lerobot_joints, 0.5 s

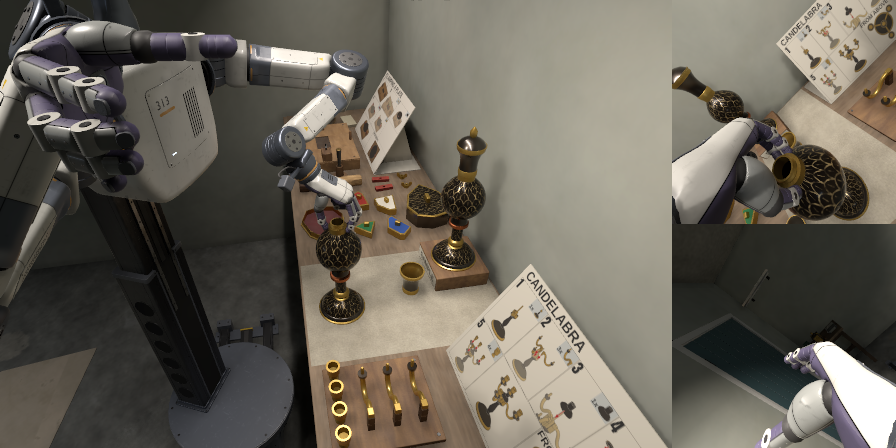R joints 66 69 -16 128 21 -99 135, 493 -452 802, 100 -1 2, -1 -100 0, 96, tips 15 -12 123, 21 106 124, 4 106 125, -13 107 122, -28 104 102. L joints 79 27 -102 128 39 -99 115, 427 55 281, 0 0 -100, -98 -21 0, 37, tips 15 -21 124, 24 -73 126, 6 -72 126, -10 -40 66, -21 -39 59. Torso joints 884. Base. Camera 665 -672 884, -25 75 -62, 96 28 -5
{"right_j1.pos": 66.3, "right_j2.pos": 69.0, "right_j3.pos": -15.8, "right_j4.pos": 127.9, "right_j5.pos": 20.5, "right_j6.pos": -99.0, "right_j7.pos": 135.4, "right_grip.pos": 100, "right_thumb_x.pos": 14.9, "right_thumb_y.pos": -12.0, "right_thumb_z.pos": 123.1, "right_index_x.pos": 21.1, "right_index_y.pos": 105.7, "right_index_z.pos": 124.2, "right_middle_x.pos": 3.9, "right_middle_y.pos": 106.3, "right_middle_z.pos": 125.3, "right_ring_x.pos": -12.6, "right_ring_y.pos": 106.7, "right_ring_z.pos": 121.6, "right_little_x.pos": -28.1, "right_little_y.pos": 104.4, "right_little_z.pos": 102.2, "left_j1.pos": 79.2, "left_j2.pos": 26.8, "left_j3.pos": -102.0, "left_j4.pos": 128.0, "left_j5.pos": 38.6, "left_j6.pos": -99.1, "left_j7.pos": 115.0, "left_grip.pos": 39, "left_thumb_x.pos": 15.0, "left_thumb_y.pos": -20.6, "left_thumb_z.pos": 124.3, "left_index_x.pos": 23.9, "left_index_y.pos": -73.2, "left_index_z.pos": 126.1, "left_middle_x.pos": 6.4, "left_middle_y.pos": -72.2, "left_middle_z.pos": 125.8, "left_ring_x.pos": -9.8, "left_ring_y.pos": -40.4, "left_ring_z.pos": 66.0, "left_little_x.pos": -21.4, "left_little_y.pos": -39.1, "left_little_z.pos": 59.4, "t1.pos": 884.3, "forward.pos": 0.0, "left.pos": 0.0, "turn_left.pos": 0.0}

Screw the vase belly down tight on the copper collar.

{"right_j1.pos": 66.5, "right_j2.pos": 69.0, "right_j3.pos": -15.8, "right_j4.pos": 127.7, "right_j5.pos": 20.6, "right_j6.pos": -99.0, "right_j7.pos": 135.3, "right_grip.pos": 100, "right_thumb_x.pos": 14.9, "right_thumb_y.pos": -12.0, "right_thumb_z.pos": 123.1, "right_index_x.pos": 21.1, "right_index_y.pos": 105.6, "right_index_z.pos": 124.3, "right_middle_x.pos": 3.9, "right_middle_y.pos": 106.3, "right_middle_z.pos": 125.3, "right_ring_x.pos": -12.6, "right_ring_y.pos": 106.7, "right_ring_z.pos": 121.6, "right_little_x.pos": -28.1, "right_little_y.pos": 104.3, "right_little_z.pos": 102.2, "left_j1.pos": 90.3, "left_j2.pos": 41.9, "left_j3.pos": -112.7, "left_j4.pos": 128.9, "left_j5.pos": 41.2, "left_j6.pos": -51.2, "left_j7.pos": 64.4, "left_grip.pos": 21, "left_thumb_x.pos": 16.2, "left_thumb_y.pos": -38.6, "left_thumb_z.pos": 120.1, "left_index_x.pos": 22.7, "left_index_y.pos": -63.5, "left_index_z.pos": 123.6, "left_middle_x.pos": 6.5, "left_middle_y.pos": -63.2, "left_middle_z.pos": 122.6, "left_ring_x.pos": -9.7, "left_ring_y.pos": -40.3, "left_ring_z.pos": 60.5, "left_little_x.pos": -20.6, "left_little_y.pos": -39.7, "left_little_z.pos": 54.4, "t1.pos": 882.9, "forward.pos": 0.0, "left.pos": 0.1, "turn_left.pos": 0.0}
